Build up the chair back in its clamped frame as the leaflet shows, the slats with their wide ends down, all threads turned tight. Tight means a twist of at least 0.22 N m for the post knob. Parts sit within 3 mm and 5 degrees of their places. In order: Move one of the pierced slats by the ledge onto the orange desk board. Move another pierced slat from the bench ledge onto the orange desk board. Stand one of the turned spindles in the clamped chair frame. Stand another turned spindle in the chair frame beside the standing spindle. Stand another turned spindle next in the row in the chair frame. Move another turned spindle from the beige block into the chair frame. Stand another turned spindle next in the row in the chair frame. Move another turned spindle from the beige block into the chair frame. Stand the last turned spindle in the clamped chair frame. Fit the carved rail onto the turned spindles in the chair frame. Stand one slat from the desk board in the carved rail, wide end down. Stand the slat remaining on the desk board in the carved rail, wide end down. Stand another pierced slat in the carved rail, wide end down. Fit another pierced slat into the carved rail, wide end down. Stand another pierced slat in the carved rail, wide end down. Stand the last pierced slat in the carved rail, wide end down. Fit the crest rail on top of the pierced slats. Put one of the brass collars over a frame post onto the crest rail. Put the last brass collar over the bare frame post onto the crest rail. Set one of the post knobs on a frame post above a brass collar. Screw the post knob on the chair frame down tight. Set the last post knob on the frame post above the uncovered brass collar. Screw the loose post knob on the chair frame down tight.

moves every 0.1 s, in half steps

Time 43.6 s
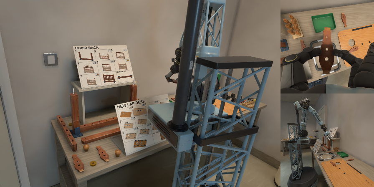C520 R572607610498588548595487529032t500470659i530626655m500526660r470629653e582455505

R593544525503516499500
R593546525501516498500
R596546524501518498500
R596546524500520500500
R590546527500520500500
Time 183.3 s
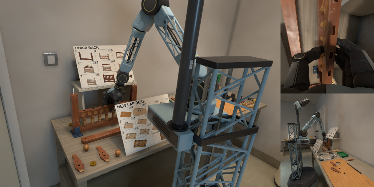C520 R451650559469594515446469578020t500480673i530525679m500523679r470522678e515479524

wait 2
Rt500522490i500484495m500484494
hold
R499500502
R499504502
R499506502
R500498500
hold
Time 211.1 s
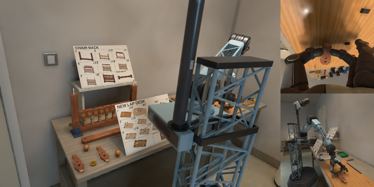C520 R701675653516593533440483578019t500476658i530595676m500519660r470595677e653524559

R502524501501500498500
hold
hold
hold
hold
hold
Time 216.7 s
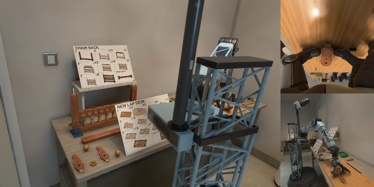C520 R701680654524595521441497581036t500469658i530624657m500529660r470625657e642531571

Rt500502501m500498500
Rt500505501m500494500
Rt500508500m500491499
Rt500510500m500489500
Rt500510500m500495500
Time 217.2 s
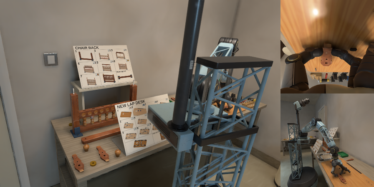C520 R701680654524595521441497581022t500476658i530625657m500522661r470625657e642531571

Rt500499499m500496498r500499501
Rt500504495i500496503m500485491r500494505
Rt500509492i500493506m500476485r500493506
R500498500t500513492i500493506m500475485r500493506
R496482499t500516493i500492506m500476487r500492506
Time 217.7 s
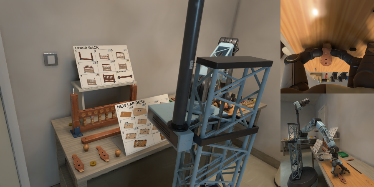C520 R701679654523595521441497581020t500476657i530621660m500519659r470618663e642530570

R488466498500502500500i500492506m500476487r500492506
R470460500503504503500i500492506r500492506
R451460501505508504500i500492505m500475486r500492505
R434456501506510506500i500492505r500492505
R421450501508510507500i500492505r500493504
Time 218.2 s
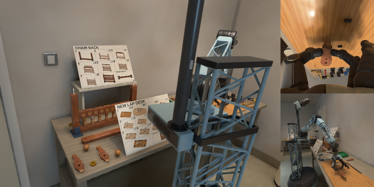C520 R689668654521595524446491584020t500476657i530608669m500519659r470606671e636519568

R415444499510512508500i500492505r500493504
R411442499509514510500i500492505r500494503
R408442501509514510500i500492504r500495502
R409442499509514510500
R410442501509512512500r500496502
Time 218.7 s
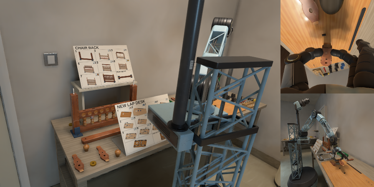C520 R665653654517594531459478588020t500476657i530597675m500519659r470598675e623501563

R410442501507512511500i500497501
R411444499507514511500
R408444501509514512500
R410442501509512512500
R411442499507512511500
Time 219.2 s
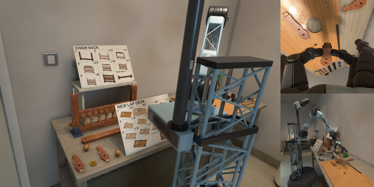C520 R640637654511592537473467590020t500476657i530595676m500519659r470595676e610487556

R408444501507512511500
R408444501509512512500
R413442500509512512500
R411442499507512511500
R408442501506512513500
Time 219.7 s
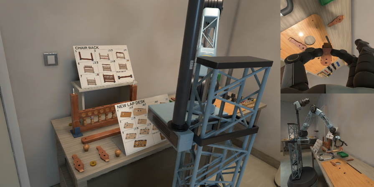C520 R615621655507590543488458590020t500476657i530595676m500519659r470595676e596476547

R410444501508514514500
R411444499509512512500
R409444499507512511500
R408444494506512513500
R408446490507512515500
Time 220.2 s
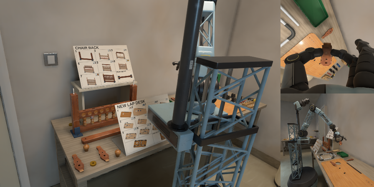C520 R590606654502587549504451587020t500476657i530595676m500519659r470595676e582467536

R410448484507512515500
R408452477507510515500
R408456473507510515500
R409460465507510515500
R409462458506510517500
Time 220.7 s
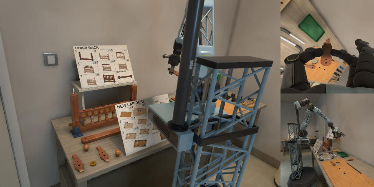C520 R565593647494583555521447582020t500476657i530595676m500519659r470595676e573460522

R411464453506510519500
R415468448506508519500
R416472444506506517500
R416476439505506517500
R417478436504506518500
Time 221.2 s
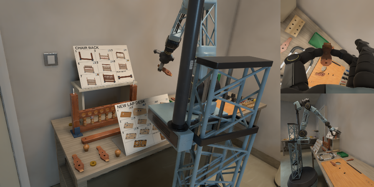C520 R541585632485578561536447577020t500476657i530595676m500519659r470595676e569455506

R417478436506506519500
R420478435506506519500
R416478433504506518500
R417478436503506520500
R412476432503506520500
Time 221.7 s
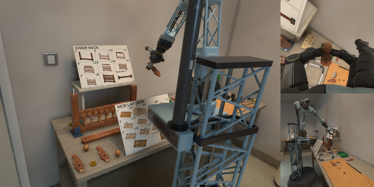C520 R519579614475571566551452571020t500476657i530595676m500519659r470595676e569452491

R416476431504506518500
R416476433504506518500
R417478436503506520500
R419478436503504520500
R417478436503504520500
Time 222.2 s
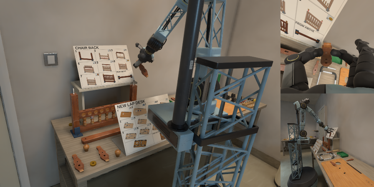C520 R496573596467563570563459566020t500476657i530595676m500519659r470595676e571450481

R418478434503504520500
R418478434503504520500
R419478436503504520500
R419478436503504520500
R417478436503502520500
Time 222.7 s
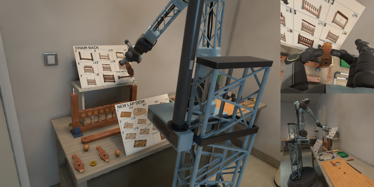C520 R473567578459554574573470562020t500476657i530595676m500519659r470595676e571450478

R417478436503502520500
R419480436501502520500
R419480436501502520500
R417480436503502520500
R417484436503502520500
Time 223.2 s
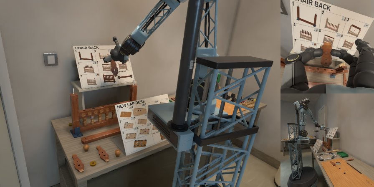C520 R450561560452544576579483559020t500476657i530595676m500519659r470595676e564451479

R417494436501502522500
R417508436501502522500
R424530440501502520500
R430554447502500518500
R447576459502500513500
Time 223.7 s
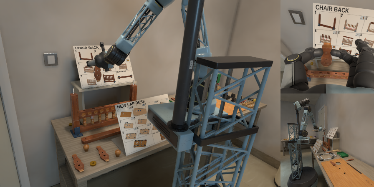C520 R430569544447534577582497557020t500476657i530595676m500519659r470595676e544455488

R463592472501500509500
R478600484502500507500
R490602492
R497596497e411552527
R500586500e422548521
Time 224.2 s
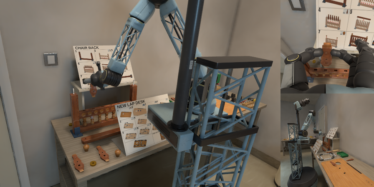C520 R425596541446531578582500557020t500476657i530595676m500519659r470595676e517469498

R500574500
R502562501
R502550501
R502536501
R502520501
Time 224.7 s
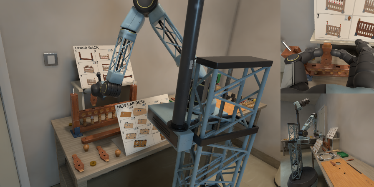C520 R425610541446531578582500557020t500476657i530595676m500519659r470595676e503479503

hold
hold
hold
R499500502
R499504502
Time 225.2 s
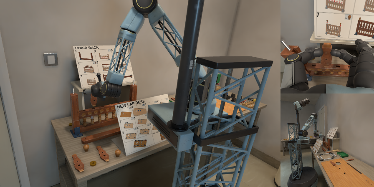C520 R425610541446531578582500557020t500476657i530595676m500519659r470595676e502480503

R499508504497500501500
R498510506
R498508506
R498508506
R498510506498500499500
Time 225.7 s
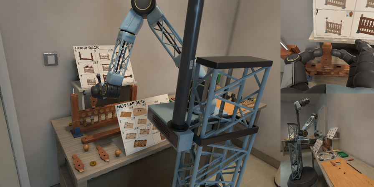C520 R425613542445532577582501557020t500476657i530595676m500519659r470595676e501481505

R500510506
R499508504
R497508501
R497508501
R499508502
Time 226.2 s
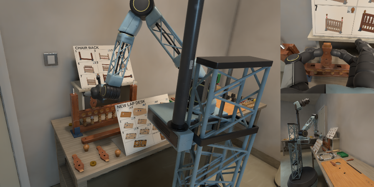C520 R424615543445533577582501557020t500476657i530595676m500519659r470595676e499483506

R499508504
R499508504
R499508502
R500510500
R500510500
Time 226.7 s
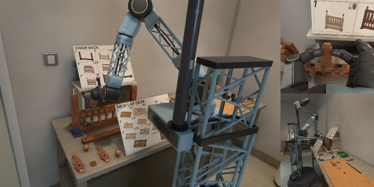C520 R424618544445533577582501558020t500476657i530595676m500519659r470595676e497485507

R503510499
R503512499
R499498502
hold
hold
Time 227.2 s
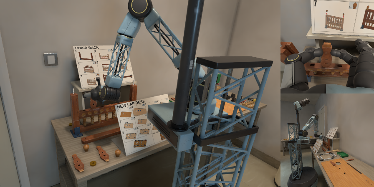C520 R424618544445533577582501558020t500476657i530595676m500519659r470595676e497485507

hold
hold
hold
R503500499t500503509i500496502m500506499r500495502
Rt500507508m500512505
Rt500507508m500513505
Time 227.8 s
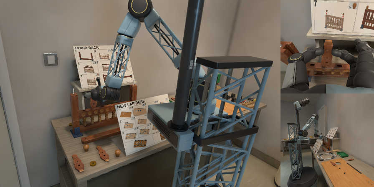C520 R424618544445533577582501558023t500480664i530592678m500526661r470591678e497485507

Rt500506507m500509504
Rt500498503m500503503
Rt500495501m500500503
Rt500494499m500499503
Rt500496499m500494503
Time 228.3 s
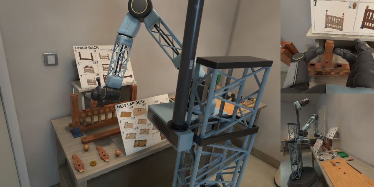C520 R424618544445533577582501558030t500478668i530591678m500531667r470591678e497485507

Rt500498499m500494503
Rt500499499m500494503
Rm500494502
Rt500499500m500496502
Rt500498501m500500501
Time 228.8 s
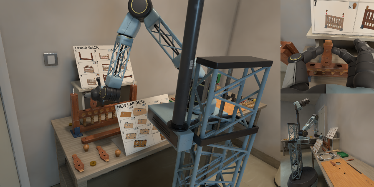C520 R424618544445533577582501558025t500476668i530591678m500524671r470591678e497485507

Rt500493505m500513503
Rt500491507m500514503
Rt500493506m500506503
Rt500496504m500497503
hold
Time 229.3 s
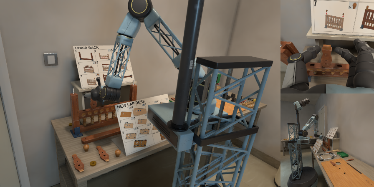C520 R424618544445533577582501558043t500466675i530591678m500533675r470591678e497485507

Rt500499501m500496503
Rm500499502
hold
hold
hold
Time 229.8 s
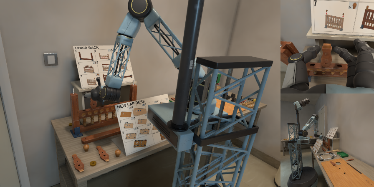C520 R424618544445533577582501558042t500466676i530591678m500531678r470591678e497485507

hold
hold
hold
hold
hold
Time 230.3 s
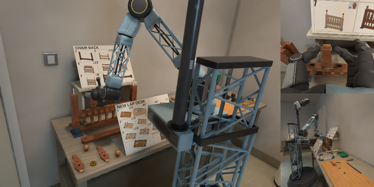C520 R424618544445533577582501558042t500466676i530591678m500531678r470591678e497485507

hold
hold
hold
hold
hold
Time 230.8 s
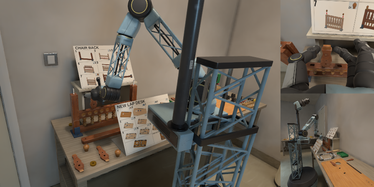C520 R424618544445533577582501558042t500466676i530591678m500531678r470591678e497485507

hold
hold
hold
hold
hold
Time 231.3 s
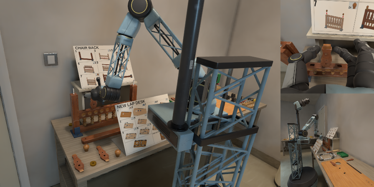C520 R424618544445533577582501558042t500466676i530591678m500531678r470591678e497485507

hold
hold
hold
hold
hold
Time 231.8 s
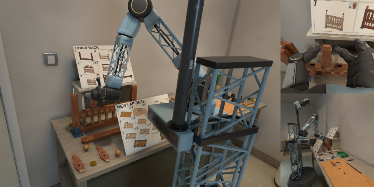C520 R424618544445533577582501558042t500466676i530591678m500531678r470591678e497485507

hold
hold
hold
hold
hold
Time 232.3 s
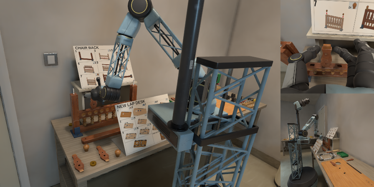C520 R424618544445533577582501558042t500466676i530591678m500531678r470591678e497485507

hold
R512496483
R525490467
R527472461503496492500
R522456468506490483500
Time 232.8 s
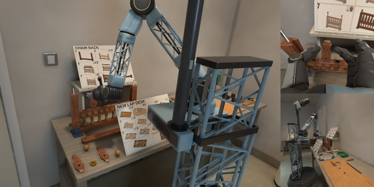C520 R428614537445534576580497559042t500466676i530591678m500531678r470591678e499482504

R514456484510484472500
R506466496514478462500
R499476504515472459500
R498480506515470459500
R498482506515468459500
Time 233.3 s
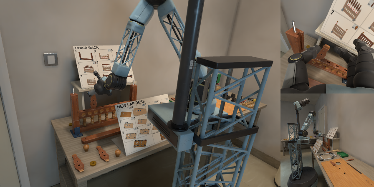C520 R429606536442544568557462573042t500466676i530591678m500531678r470591678e514470498

R495484507515468459500
R497484508516466461500
R497484508516466463500
R499484508517464466500
R495482507518462468500
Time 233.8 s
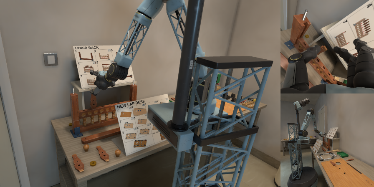C520 R428602538439555557514437576042t500466676i530591678m500531678r470591678e526463495

R497484508518462468500
R497484508517462470500
R497484508517460470500
R497484508518458473500
R497484508518458475500
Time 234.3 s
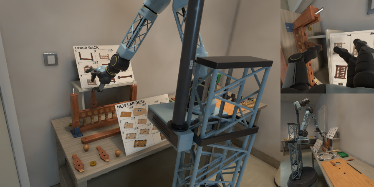C520 R427598540436563544468426560042t500466676i530591678m500531678r470590678e534459493

R497486509520458475500
R497486508519456477500
R495486507520456480500
R497486508520458480500
R498490506523458478500
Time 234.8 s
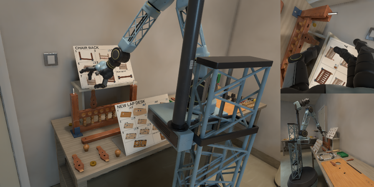C520 R426595542436570531434429525042t500466676i530591678m500531678r470590678e540457494

R499494504523456478500
R498494506523458478500
R498498506523458478500
R496498501525458479500
R499502502525458479500
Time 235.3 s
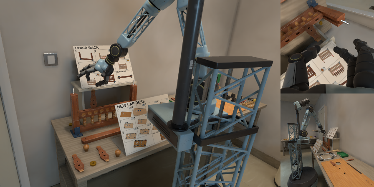C520 R425595542440577523420444479042t500466676i530591678m500531678r470590678e542457497

R500502500525460479500
R500504500525460479500
R499508497523460477500
R498508499523460477500
R498508499523460477500
